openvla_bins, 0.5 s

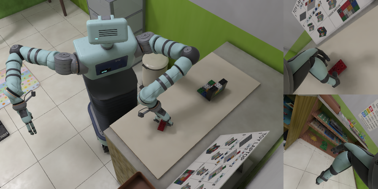R -577 161 1216, 0 60 80, 41 73 -55, 81, tips 13 -10 103, 18 89 104, 3 90 105. L 109 152 1185, 0 60 80, -93 -30 23, 25, tips 13 -13 92, 13 -65 93, 5 -37 61. Base. Camera 1892, 0 -60 -80

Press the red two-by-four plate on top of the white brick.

128 128 128 128 128 128 255 128 128 128 128 128 128 128 128 128 128 131 134 128 128 128 82 128 128 127 128 128 127 128 128 129 128 128 128
